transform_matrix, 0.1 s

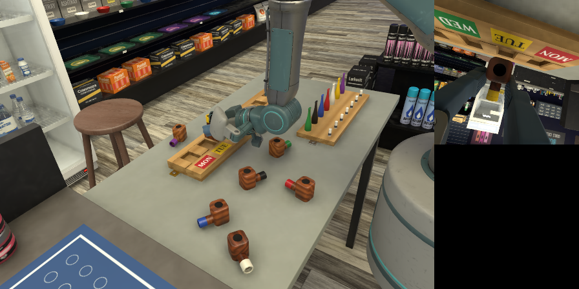R 596 216 91, 86 26 -43, -29 96 1, 37. Base. Camera -75 642 559, 69 -47 -55, -60 -80 -8
matrix: -0.411 -0.288 0.865 0.596 -0.116 0.958 0.264 0.216 -0.904 0.008 -0.427 0.091; gripper: 0.037
base: 0.000 0.000 0.000

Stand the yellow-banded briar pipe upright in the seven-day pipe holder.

matrix: -0.421 -0.288 0.860 0.621 -0.110 0.958 0.266 0.228 -0.900 0.017 -0.435 0.086; gripper: 0.001
